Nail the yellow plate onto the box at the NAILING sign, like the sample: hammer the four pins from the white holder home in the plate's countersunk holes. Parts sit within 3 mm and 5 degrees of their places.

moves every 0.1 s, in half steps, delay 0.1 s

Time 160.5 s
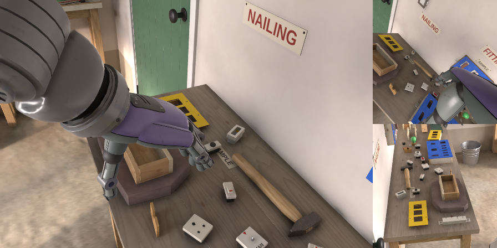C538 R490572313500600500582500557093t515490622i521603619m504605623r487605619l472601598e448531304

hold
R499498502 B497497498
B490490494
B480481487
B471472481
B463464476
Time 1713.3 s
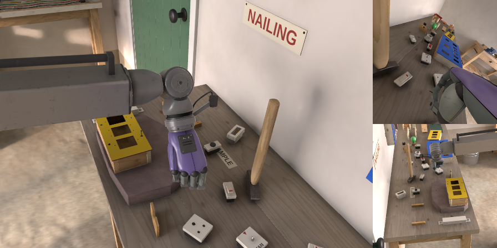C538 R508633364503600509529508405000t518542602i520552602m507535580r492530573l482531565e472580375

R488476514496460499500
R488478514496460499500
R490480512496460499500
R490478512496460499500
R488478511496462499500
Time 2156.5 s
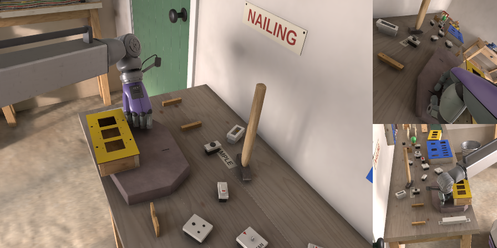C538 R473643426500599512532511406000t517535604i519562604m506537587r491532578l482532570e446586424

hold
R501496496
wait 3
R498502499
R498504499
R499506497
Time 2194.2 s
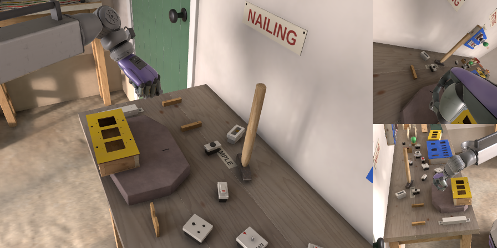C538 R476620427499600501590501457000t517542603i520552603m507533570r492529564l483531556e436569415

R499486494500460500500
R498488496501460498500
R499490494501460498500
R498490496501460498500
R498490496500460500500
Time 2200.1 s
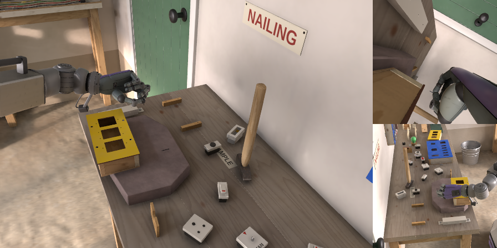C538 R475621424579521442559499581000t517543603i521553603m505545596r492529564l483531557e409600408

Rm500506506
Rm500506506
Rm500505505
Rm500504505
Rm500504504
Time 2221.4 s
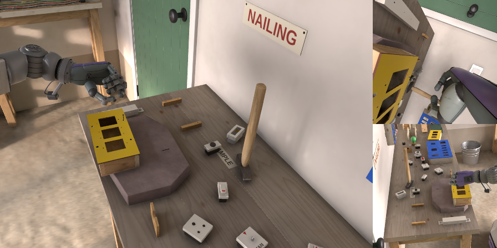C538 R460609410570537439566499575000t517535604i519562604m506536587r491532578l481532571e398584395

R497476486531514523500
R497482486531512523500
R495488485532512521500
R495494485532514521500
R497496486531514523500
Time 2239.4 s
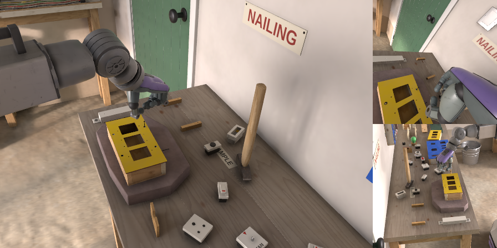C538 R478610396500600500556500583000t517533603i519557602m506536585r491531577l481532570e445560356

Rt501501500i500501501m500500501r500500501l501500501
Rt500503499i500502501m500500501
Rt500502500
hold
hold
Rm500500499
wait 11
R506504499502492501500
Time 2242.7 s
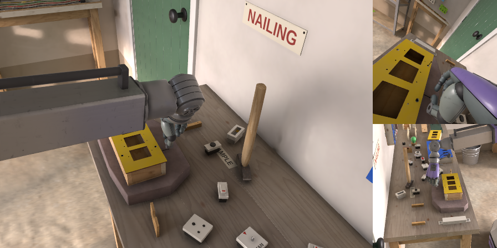C538 R492636397498600490481509598000t518536604i519560604m506536586r491531578l482532570e479580362

R502518497497492501500
hold
hold
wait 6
R497502501
R496508502
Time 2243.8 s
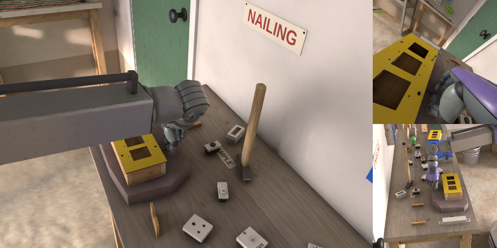C538 R492640397498599488476511596000t518536604i519560604m506536586r491531578l482532570e482583364

R495512504500498500500
R495512504
hold
hold
hold
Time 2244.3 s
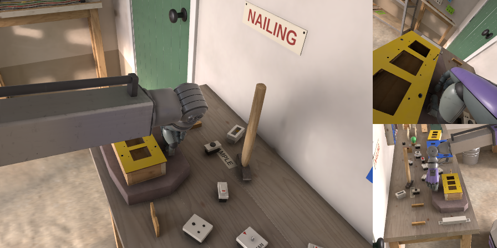C538 R492642398498599488475511596000t518536604i519560604m506536586r491531578l482532570e482586365

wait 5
R499500497
R499504497
R499506497
R499506497
R499504497
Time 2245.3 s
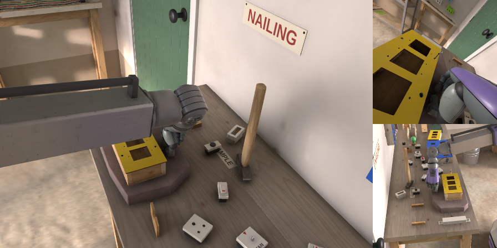C538 R492643398498599488475511596000t518536604i519560604m506536586r491531578l482532570e482586365

hold
hold
Ri499501502
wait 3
R499500497i499502502
Ri499502503
hold
hold
R499504497t500501500i500500501
Rt500503499i500497499m500500499r500500499l501500499
Rt500506497i501494497m500498496r500499496l501500497
R501504496t501508496i502493496m500498496l502499496
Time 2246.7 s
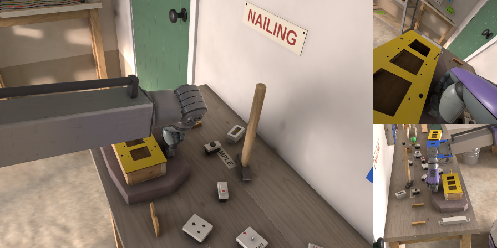C538 R491643398497599488475511596000t518536604i519558604m506536586r491531578l482532570e482587365

Rt500500501i500502501m500501502r500501501l500501502
R499500497m500501503l500501502
R499500497m500502503
R499504497t500497502i499504503l500500501
hold
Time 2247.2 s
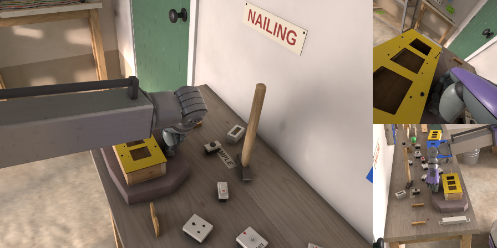C538 R492644398498599488475511596000t518540603i520555602m506536586r491532578l482532570e482587365

Ri498504503
Rt500497503i498505504
Rt500496503
Ri498506504
hold
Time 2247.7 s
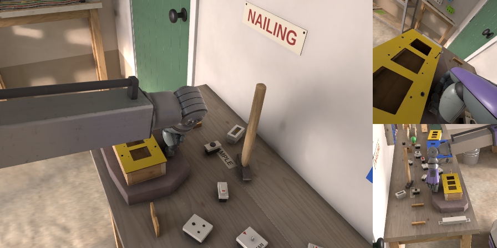C538 R491644398498599488475511596000t518540603i519556602m506537586r491532578l481532570e482587365

Rt500496503i498507505
hold
Ri498508505
Rt500499502i499502503
Rt500503501i500497501
R500504500t500504500i500497500
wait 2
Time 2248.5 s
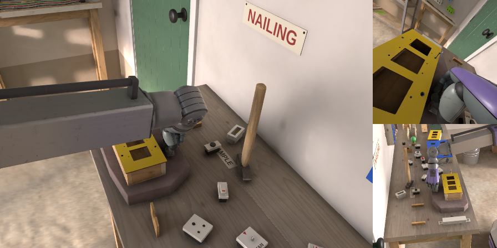C538 R492644398498599488475511596000t518540603i520554603m506537586r491532578l481532570e482587365

Rt500502501i500499500
hold
Rt500502501
hold
hold
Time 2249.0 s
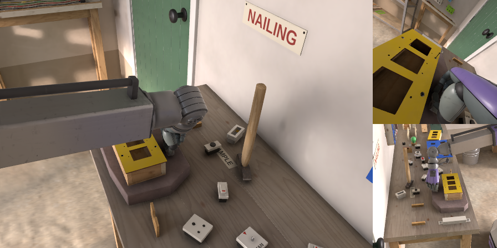C538 R492644398498599488475511596000t517541603i520554603m506537586r491532578l481532570e482587365

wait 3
Rt500499500i500498499r500499499
Rt501502498i501496497m500499497r500499497l501500498
Rt501505497i501494496m500498496r500499496l502499496
Rm500498496r500499496
Rm500498496r500499496l502500496
Rm500498496r500499496l502500496
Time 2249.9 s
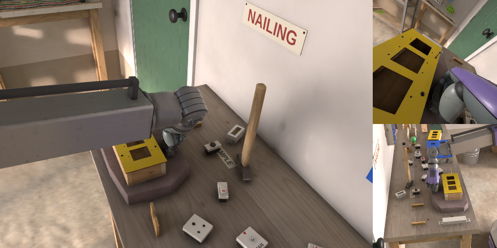C538 R492644398498599488475511596000t518542602i520552601m506535582r492530575l483531566e482587365

R498502499m500499496r500499496
R498504499m500499496r500499496l501499496
Rm500499496r500499496l500499496
Rm500499496r500499496
Rm500499496r500499496l500500498
Rm500499496r500500496l500501498
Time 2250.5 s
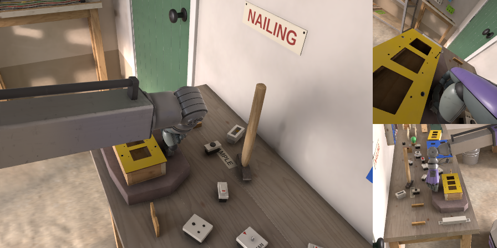C538 R492644398498599488475511596000t518542602i520552601m507533576r492529569l483530559e482587365

hold
Rm500500497r500500497
hold
Rm500501498r500500497
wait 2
R498498499
R498498499498500499500
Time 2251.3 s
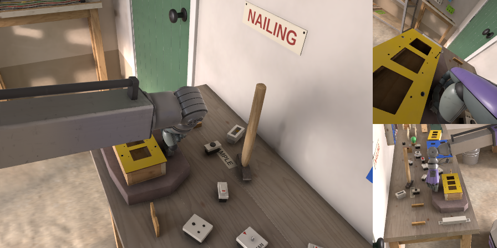C538 R492644398498599488475511596000t518542602i520552601m507533570r492529564l483531557e482587365

R498496499
R501492498498500499500
R501490498t501503499i501496498m500500501
R498488499
Rt500504498i501495497
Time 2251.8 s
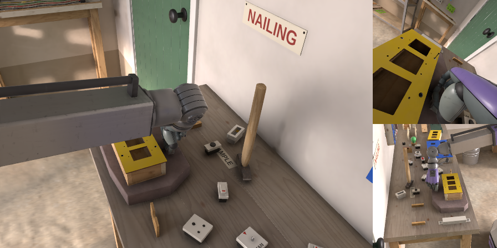C538 R492643398498599487475512596000t518542602i520552602m507533570r492529564l483531557e482586366

Rt500505497
Ri500495496m500500499
hold
Rt499502499i499497498m501500500l501500501
Rm500500503r500501500l501500503
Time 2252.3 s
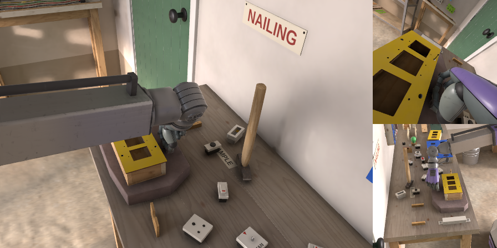C538 R491642398498599487475512596000t518543602i522551602m507533570r492529564l483531557e482585366

hold
Rr499501501
hold
hold
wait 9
Rt501499500i500498498m500503513r500502511l499501512
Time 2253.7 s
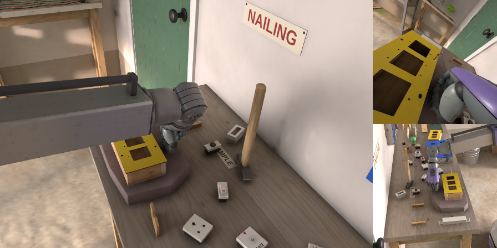C538 R491642398498599487475512596000t517543602i520551602m507533573r492529567l483531559e482586366

Rt501501499i500496497m500502510r500501507l500501509
Rm500501504r500500502l500500504
Rm500499497r500499496l501500497
Rm500499496
Rm500499496r500499496l501500498
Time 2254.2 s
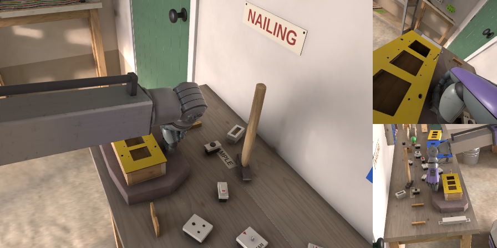C538 R491642398498599487475512596000t517542602i520551602m507534580r492530572l483531564e482586366

hold
Rr500500497l501500499
hold
hold
hold
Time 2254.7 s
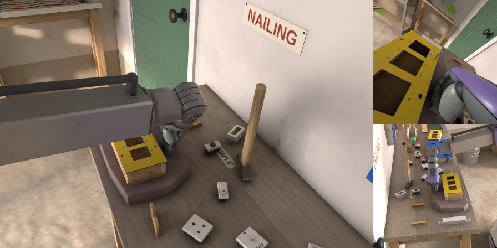C538 R491642398498599487475512596000t517542602i520551602m507533577r492529569l483531562e482586366

hold
Rl500500501
Rt501503499i501496497
Rt501504499i501495497m500500499r499500498l501500500
Rt501504498i501494496m500500498r500500497l501500499
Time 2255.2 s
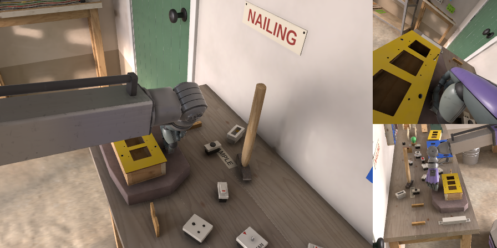C538 R491642398498599487475512596000t518542602i520551602m507533577r492530569l483531562e482586366

Rt501505498m500500497r500500496l501500498
Rt501506497i501493495m500500497l501500498
Rt501507496i501493494m500499497r500500496l501500498
R499490497m500499497l501500498
R499478497r499500497
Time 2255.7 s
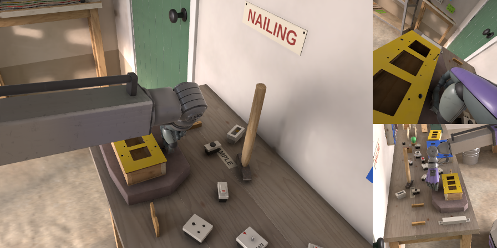C538 R491642398498599487475512596000t517542603i520551602m507533573r492529566l483531559e482586366

R499460497
R498440499500502500500
R495428508503508499500
R486426522507520497500
R478432533509530497500
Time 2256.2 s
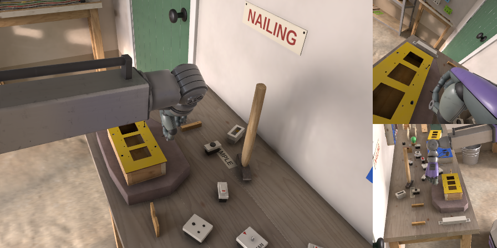C538 R491630399498599488479511597000t517542603i520551602m507532571r492529564l483531557e481577366

R474442540509534497500
R471454543511536495500
R469460544510536492500
R462466547507536490500
R459470547505536489500
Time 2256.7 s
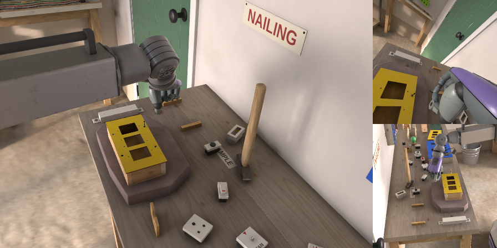C538 R484618410500600496509504600000t517542603i520551602m507532571r492529564l483531557e467566369

R455476550503536485500
R452484547498536482500
R451490545494534480500
R450494539491530477500
R451496530490526475500
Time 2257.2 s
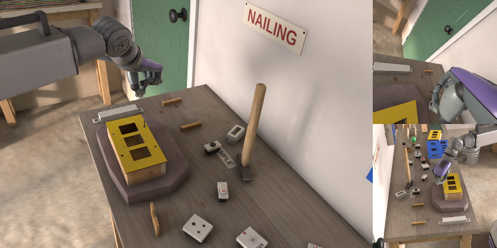C538 R474614423513599492539502592000t517542603i520551602m507532571r492529564l483531557e445563380

R453496517487522472500
R458496506484518470500
R463496495480514468500
R466496490479510467500
R467496485479508467500
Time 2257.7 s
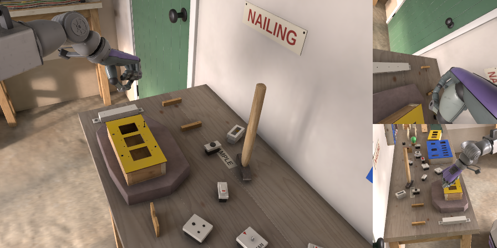C538 R464613425534591476554502584000t517542603i520551602m507532571r492529564l483531557e423564390

R468498484479508467500
R468498484478508469500
R469500485478508469500
R471500486478508469500
R474508488478508469500
